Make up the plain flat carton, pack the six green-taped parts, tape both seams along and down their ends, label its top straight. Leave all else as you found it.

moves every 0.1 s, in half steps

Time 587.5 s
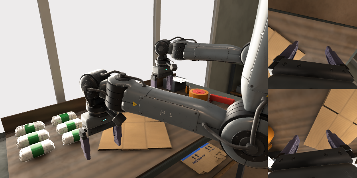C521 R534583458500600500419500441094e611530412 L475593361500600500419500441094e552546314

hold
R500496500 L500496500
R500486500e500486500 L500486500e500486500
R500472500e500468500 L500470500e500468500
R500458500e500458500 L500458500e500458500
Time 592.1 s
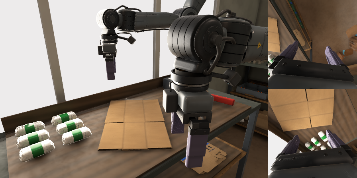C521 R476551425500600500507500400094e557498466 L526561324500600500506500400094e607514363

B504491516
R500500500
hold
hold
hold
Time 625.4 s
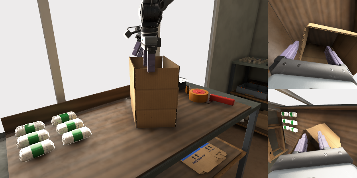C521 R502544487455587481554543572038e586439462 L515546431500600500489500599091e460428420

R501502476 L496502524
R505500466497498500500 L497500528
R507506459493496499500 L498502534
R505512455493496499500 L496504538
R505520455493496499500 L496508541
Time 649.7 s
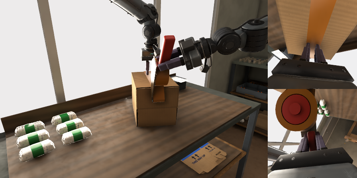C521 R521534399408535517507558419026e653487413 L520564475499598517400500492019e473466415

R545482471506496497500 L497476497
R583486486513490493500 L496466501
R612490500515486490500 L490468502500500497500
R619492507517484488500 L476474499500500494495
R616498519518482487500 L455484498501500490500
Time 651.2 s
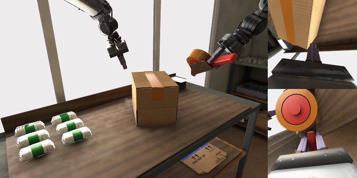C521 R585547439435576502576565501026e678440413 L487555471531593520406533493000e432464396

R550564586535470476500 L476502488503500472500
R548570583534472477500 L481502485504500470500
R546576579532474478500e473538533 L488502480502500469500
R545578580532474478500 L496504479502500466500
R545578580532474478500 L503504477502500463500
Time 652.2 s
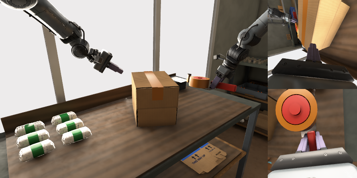C521 R610590483466591524573509567026e659465430 L485557459581554523446584496000e425476379

R525542544518486490500 L504502487503500477500
R513520521510492496500
R504504507 L501500499500500497500
L501498501
hold
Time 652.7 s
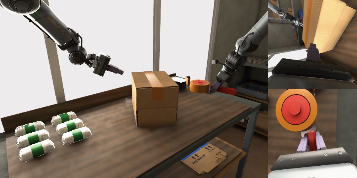C521 R613596489469591529569500573026e654470431 L485557458586545524455589497000e426478378

R500498500
R500510500
R500524500
R499540499501500504500
R500548500
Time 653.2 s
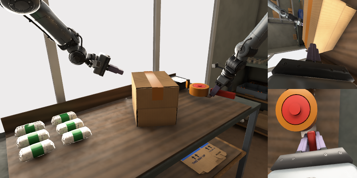C521 R614603489468590529569501573026e651474431 L485557458586545524455589497000e426478378

R501546499
R500534500
R501522501
R500512503501500501526
hold
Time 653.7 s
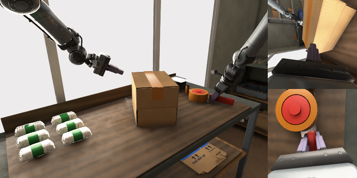C521 R613611489468590530569500573026e643482431 L485557458586545524455589496000e426478378

R501500499
hold
hold
R500502500
hold
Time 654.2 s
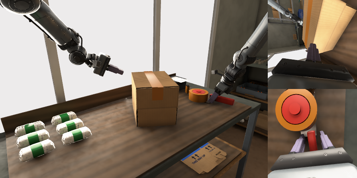C521 R614611489468590530569500573052e643482430 L485557458586545524455589497000e426478378

hold
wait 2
R500478500
R499452499
R500430500496502501500 L503500500
R493422496489506503503 L503500500
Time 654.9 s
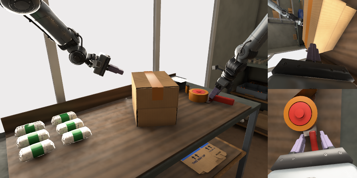C521 R613602489468590529569502572052e651474431 L486557458586545524455589497000e426478378

R483430489480512506500
R472446483470518510506
R463460478461522515500 L500500500
R457466475455526517505
R454472472451530516500 L503500500
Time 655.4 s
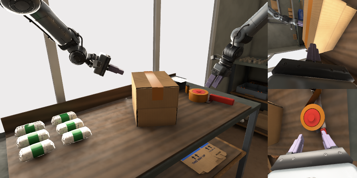C521 R605587484461592508579529554062e655466433 L486557458586545524455589497000e426478378

R450474471449530518504
R449474472448530519500 L500500500500498500500
R452474472449530518503
R452474472449530518500 L501502499
R450472474448530519504
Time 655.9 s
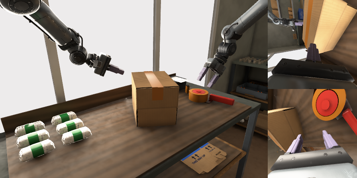C521 R592580476444580479581558507069e646469438 L486557458586545525455589496000e426478377

R449470475448530519500
R449472475449530518504 L501500501e497494503
R452472475449530518500
R450470477449530518503
R450468479449530518500
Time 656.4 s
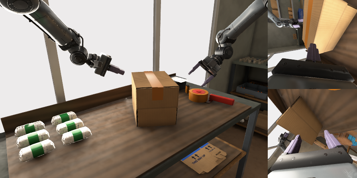C521 R578571469424554465565561455080e637476440 L487557458586545525455589496000e426478378

R450468479449530518504 L501500499
R452470481449530518500
R452470481448530519504
R452468481451530519500 L501500501
R452470484451530519504
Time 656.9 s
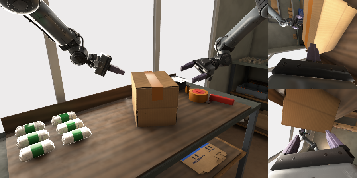C521 R564563464407523471536537414088e633485434 L487557458586545525455589496000e426478378

R455470484449530518500
R455470486452530518500 L500500500
R466476489461524515500 L501500499
R477484495472518512500
R489490500486510506500
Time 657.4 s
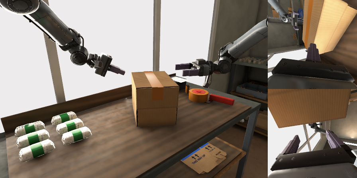C521 R554556461401501490510502401092e634497418 L487557458586545525455589496000e426478377

R497496500
hold
hold
R499502499 L500502500
R500510500e506508500 L500510500e499510499
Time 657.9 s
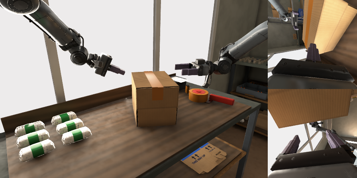C521 R553556461400500491509500400092e635498416 L487557458586545525455589496000e426478378

R500524500e506522500 L500524500e497526497
R500538500e501536501 L501538499e500538497
R500548500e493540507 L500548500e504544501
R500550500e492540509 L500550500e506544503
R500546500e496540504 L500546500e503542500
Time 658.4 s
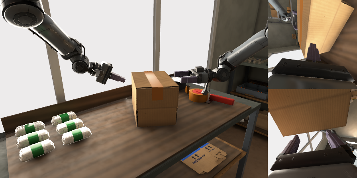C521 R553566461400500491509500400092e634507418 L487568458586545525455589496000e427488378

R500540500e500540500 L500540500e499540499
R500538500e501540499 L501538501e499540499
R500536500e503540497 L501536501e497540497
R500528500e510542490 L500528500e491536494
Re510524490
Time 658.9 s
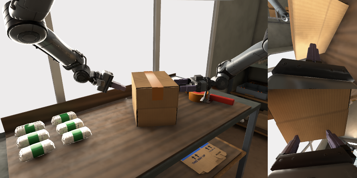C521 R553576461400500491509500400092e635518417 L487578458586545525455589496000e426499378

hold
hold
hold
R500502500
R500504500 L503502500
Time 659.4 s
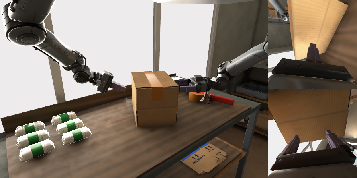C521 R553577461400500491509500400092e635519416 L487578458586545525455589496000e426499378

R493510499 L507510501
R484518499 L516520501500498500500
R475528497 L525530503
R467534499499500501500 L531534502
R470526499 L530524504
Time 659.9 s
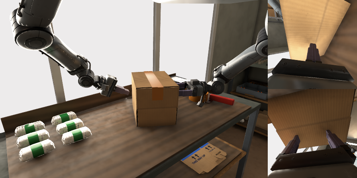C521 R548583460400499491509500400092e628519421 L492584458586545525455589496000e430503379

R473514499 L525512503
R480506497 L521506501
R487500499 L514500500
R489488497 L510490501
R489474497 L510476501
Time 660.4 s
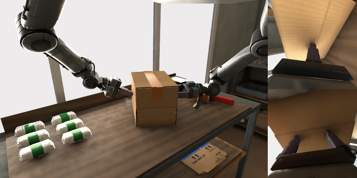C521 R544584460400500491509500400092e626521420 L496585459585545526454589496000e432504380

R489456497510500501500 L510456498
R487442496521500504500 L508442497
R484436493537500505500 L504436493
R482438490551500505500 L501438490
R479448488565500508500 L498450487500500497500
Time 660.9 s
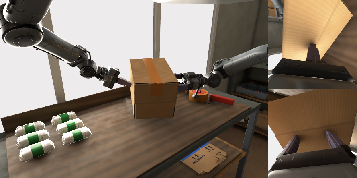C521 R543570459400500491509526404092e637521409 L494571457585546526454589495000e424499374

R476462485578500509500 L497464486
R473478482588500508500 L496480482e481488485
R471490481595500509500 L496490482
R471498481598498512500 L493498482
R470504479599498510500 L493504482
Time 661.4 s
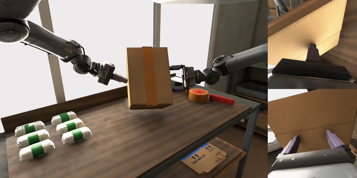C521 R538565455400500491504589455092e643519407 L490567453585545526454589495000e418496368

R470506479601500509500e500498506 L493508482
R471510478601500509500e497498506 L494510480
R470510479601498509500e497498511 L491510480
R469512481601498509500e497498514 L493512482
R470518479599500510500e493498516 L493516482
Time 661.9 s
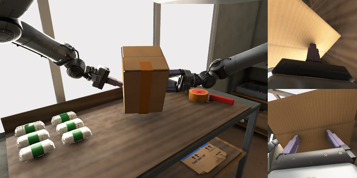C521 R532568450400500490495588547092e643518410 L484570448585545526454589495000e416496364

R471524481595500509500e487500516 L494524483500500497500
R473534482589500509500 L494536483
R474544483582500508500 L496544484
R474554483574500508500 L497554486
R477560486562500505500 L500560489
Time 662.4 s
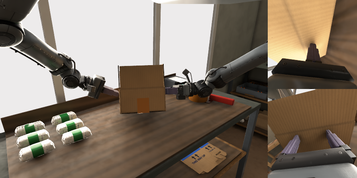C521 R528579445400499490490526596092e638519414 L479581443585545526454589495000e418499364

R480560489547500504500 L504562493
R484556493531500502500 L507558496
R486546495518500501500 L508546497
R487532496e465506510 L510534498
R490516499e480502509 L511518500
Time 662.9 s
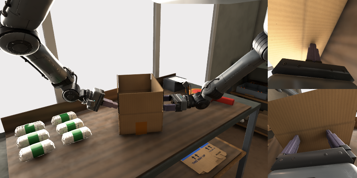C521 R526593444400500490490500600092e626522416 L478595442585545526455589495000e426504369

hold
L511500503
R490500499
R493500499 L510498501
R500500500 L501498501
R513496501499500499500 L490496499500500500513
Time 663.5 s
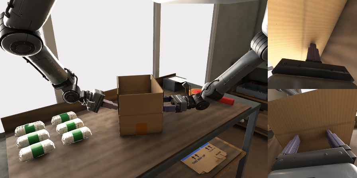C521 R526594444400500490490500600092e626523417 L478596442586545526455589495000e426505370

R530480504491508492500 L475484497503504506500
R541462509483516483500 L460466495504510513540
R543446514471524475500e611450475 L459444491506520520540
R540434519464532468485 L460428489509528528540
R536438526460538464500 L459436482510532532540e452420503
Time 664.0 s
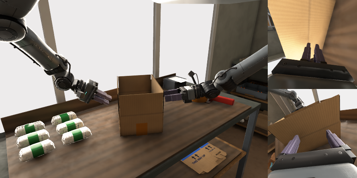C521 R536583447402518506510521597092e650512412 L469584440581556517442581507023e417493369

R533450529459540462468 L457454469510536538540
R531462531459540462500 L457478458510540541532
R533468532457540461462 L458496451512542542500
R533472532456540459500 L460514444513544544500
R533474532456540459473 L457524438515544545500
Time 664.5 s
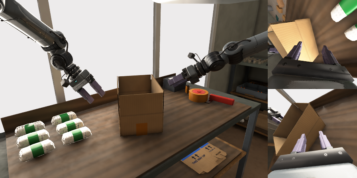C521 R545572455423559525556544571043e662499412 L457579428556583499425552541070e409477368

R534476531456540459500 L457530435515544545500
R536476529456540459480 L457530435513544547500
R536474529456540459500 L455530440515544548500
R534474528456540459489 L456528443513544547500
R529478522464532465500 L464522451510536538500
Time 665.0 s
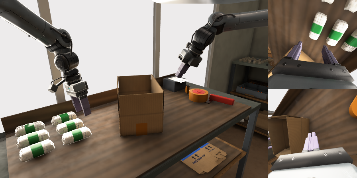C521 R555564463460590516590536524000e653496428 L445587411514599497436511576070e405473362

R520482517473524473500e441490563 L474516466509526528500
R513492507483514483500 L486510480504514516500
hold
hold
R499500499
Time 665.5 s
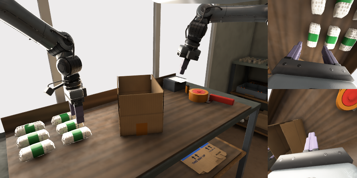C521 R558562465473596508596526509000e645495436 L441590406500600500445500584070e405474360

L500502500
L500516500
L499534499e506510511
L499550499
L497560497
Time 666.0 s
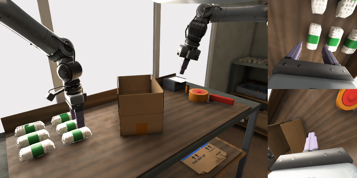C521 R558562466474596508596526510000e645495436 L441596406500600500445500584070e407476363

L500562497
L499556499501500501473
L500542500
L500530500
L500516500
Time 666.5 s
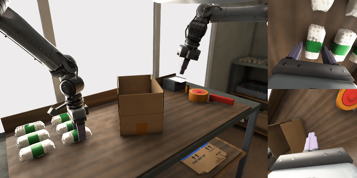C521 R558562466474596508596526510000e645495436 L441610405500600500445500584058e411484366

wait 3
L500500500500500500494
hold
hold
L500478500
L501454501
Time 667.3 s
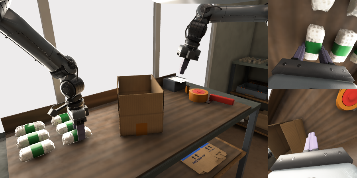C521 R558562466474596508596526510000e645495436 L441609405500600500445500584047e410484365

L506428508500502500500e480458492
L517408514499504499500e480450497
L533394529499508499500e487454510
L549390539500510500500e497460525
L556392546500512500500e505460541
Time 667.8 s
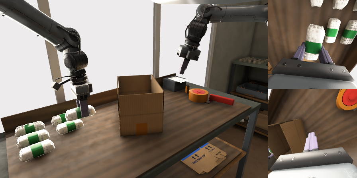C521 R558562465473596508596526510000e645495436 L448583411500600501450499586047e406472366

L557396547499512499500
L563408550497512500500
L571424556499514501500
L581444566500516500500e548472591
R500500500 L587462571500518500500e565468603
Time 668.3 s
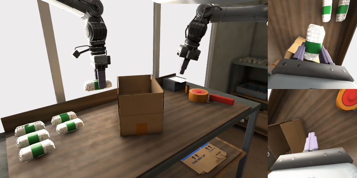C521 R558562465473596508596526510000e645495436 L467560426500600500462500592047e413463385

L594480578500520500500e579482602
L600494581500520500500e587496594
L603498581501520499500e597504587
L601500582501522499500e598502574
L598504580500520500500
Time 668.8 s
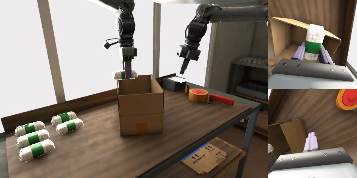C521 R558562466474596508596526510000e645495436 L494558448500600500480500598047e438461410

L590516571500518500500
L560552547501512499500
L526588522503506500500
L507612507
L501620501
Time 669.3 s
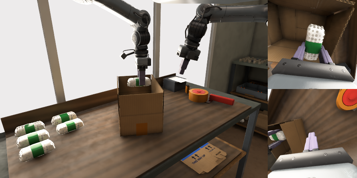C521 R558562465474596508596526510000e645495436 L508575460500600500490500600047e459472417

L497624497
L496620496
L497604497
L496582499
L497554500
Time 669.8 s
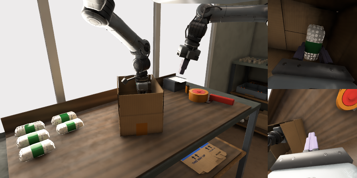C521 R558562465474596508596526510000e645495436 L508604460500600500490500600047e472490414

L499530499500500500510
L497512500500500500509
L497504500
hold
hold
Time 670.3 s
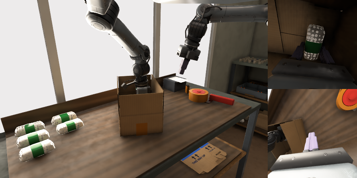C521 R558562465473596508596526510000e645495436 L508608460500600500490500600056e474492413

hold
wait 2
L500472500
L500440500
L499406501
L499382499e442426519
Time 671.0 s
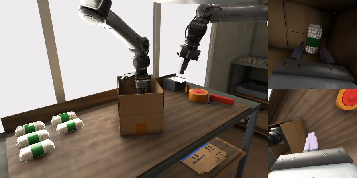C521 R558562466473596508596526510000e645495436 L508596460500600501490500600056e466485415

L500370500
L497370500
L489380494497498500500
L473398488497494500505
L437438472499486499500
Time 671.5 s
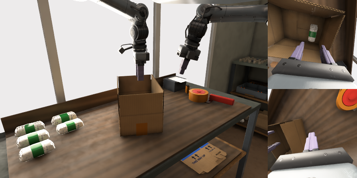C521 R558562466473596508596526510000e645495436 L505563458500600500488500599056e452466416

L403478456500480500510e406482456
L383498445499478501500e399488440
L382504446497476500514e403496430
L382516449499476499500e411502425
L386526450500478500500e421504423
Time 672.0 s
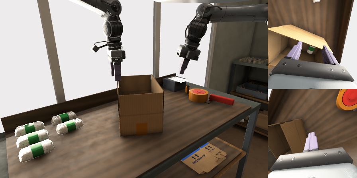C521 R558562466473596508596526510000e645494436 L475561445500600500468500595070e426464399

L392540450500478500500e436510426
L395552453500478500500
L398562453500480500500
L401570456500480500500
L401572456500480500500
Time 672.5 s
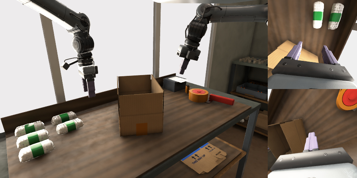C521 R558562465473596508596526510000e645495436 L446576432500600500449500586070e411469379

L405570457500480500500
L422558466500484500500e488514469
L445540477500490500500
L473518490501494501500
L491506497
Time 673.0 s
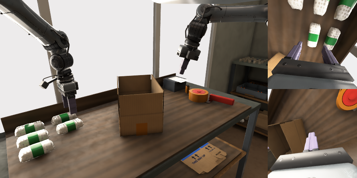C521 R558562466473596508596526510000e645495436 L428590424500600500439500579070e408472370

L500500500500500500500
L500500500
hold
L500504500
L500518500
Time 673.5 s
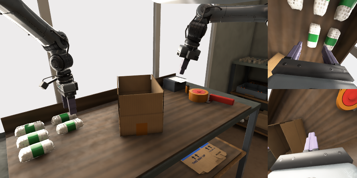C521 R558562465473596508596526510000e645495436 L428590424500600500439500579070e408472371

L501534499
L501552499
L500562500
L501562499
L503554500500500500473
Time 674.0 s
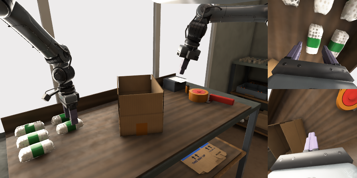C521 R558562465474596508596526510000e645495436 L428604424500600500439500579070e413481374

L500542500
L499528501
L500514500
hold
L500500500
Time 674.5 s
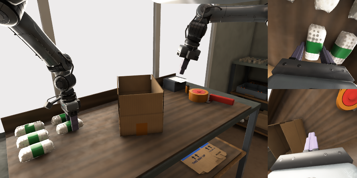C521 R558562466473596508596526510000e645495436 L428611424500600500439500579048e416485376

hold
hold
L500480500500500500494
L500456500e482468493
L509430503
